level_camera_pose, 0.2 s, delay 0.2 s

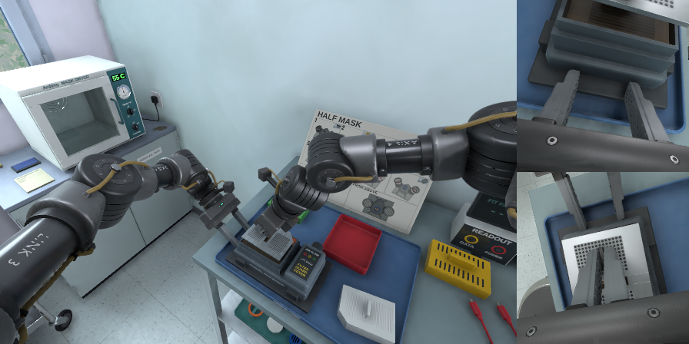R 8 504 430, -39 88 28, 59 0 80, 5. L -48 589 470, 64 64 -44, -57 0 -82, 49. Base. Camera 1478, 0 61 79, 100 0 0
R502626357461588528559500580005 L488647368564564456443500418049 B500500500

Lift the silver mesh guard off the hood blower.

R510624355475588541586501551000 L488649368563565457443500418049
